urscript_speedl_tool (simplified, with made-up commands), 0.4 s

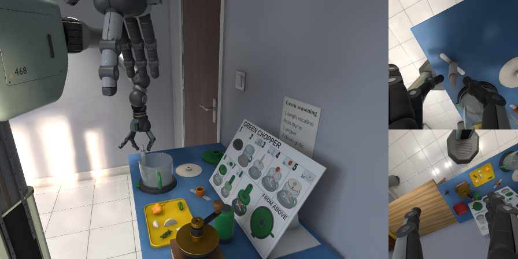R -104 56 395, 0 100 0, 10 0 100, 126, tips 0 -75 145, 23 74 147, 0 74 147, -23 74 147. L -243 480 1047, 0 100 0, 99 0 -17, 36, tips 0 28 145, 23 -101 130, 0 -26 147, -23 -98 133. Base. Camera 1436, 0 35 94, 100 1 0

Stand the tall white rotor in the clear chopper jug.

right: speedl(in_tool([0.000, 0.000, 0.000, 0.00, 0.00, 0.00]), a=5)
right: rq_move(0)
right: set_thumb([0.000, 0.000, 0.000])
right: set_index([0.000, 0.000, 0.000])
right: set_middle([0.000, 0.000, 0.000])
right: set_ring([0.000, 0.000, 0.000])
left: speedl(in_tool([0.000, 0.000, 0.042, 0.00, 0.00, 0.00]), a=5)
left: rq_move(227)
left: set_thumb([0.000, -0.032, 0.000])
left: set_index([0.000, 0.000, 0.000])
left: set_middle([0.000, 0.033, 0.000])
left: set_ring([0.000, -0.003, -0.003])
set_base([0.000, 0.000, 0.000])
